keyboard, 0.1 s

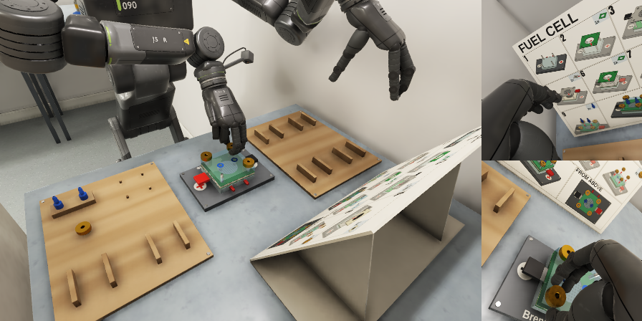R -11 387 525, 0 100 1, 48 0 -88, 25, tips 13 26 125, 24 66 126, 6 66 126, -10 43 56, -22 42 51. L 241 211 489, -1 100 0, -80 0 59, 96, tips 15 12 123, 21 -106 124, 4 -106 125, -13 -107 122, -28 -105 102. Base. Camera 446, 2 64 77, 100 -3 0

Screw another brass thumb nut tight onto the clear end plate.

R> q12 z4 middle 0 1 0 ring 0 -1 1
